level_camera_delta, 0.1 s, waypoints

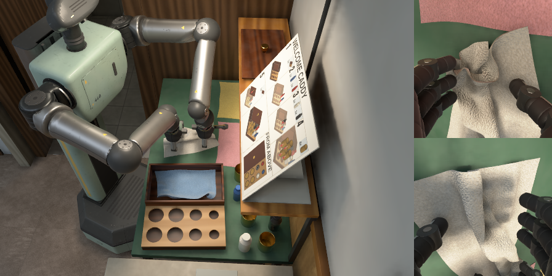R -139 1225 970, 2 92 39, 5 -39 92, 79, tips 0 -49 145, 23 47 147, 0 47 147, -23 47 147. L -9 1231 991, 2 92 38, -5 38 -92, 59, tips 0 39 145, 23 -37 146, 0 -38 147, -23 -38 147. Base. Camera 2065, 0 78 62, 100 0 0

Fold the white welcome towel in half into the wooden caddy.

R500501500500500500501t500501500i500501500m500501500r500499500 L500501500500500500499t500500499i500500500m500500500r500500500 B500500500
